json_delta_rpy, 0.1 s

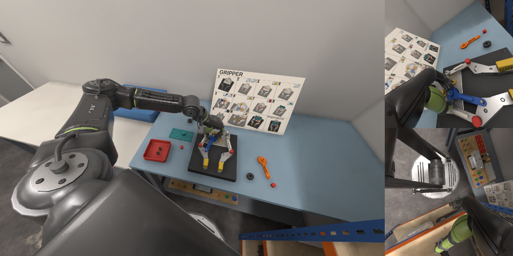R 1 -251 756, -43 -49 -76, 48 59 -65, 96, tips 15 -12 123, 21 106 124, 4 106 125, -13 107 122, -28 104 102. L 459 166 919, 1 -1 -100, -69 72 -1, 25, tips 15 -26 124, 24 -65 126, 6 -66 125, -10 -41 62, -22 -40 56. Base. Head 33 49. Camera 85 44 1422, 55 36 -76, 55 -84 0

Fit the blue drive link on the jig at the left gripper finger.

{"left": {"position": {"x": 0.8, "y": -1.3, "z": 7.1}, "rotation": {"roll": -0.1, "pitch": 0.0, "yaw": 0.5}, "grip": 0.24}}
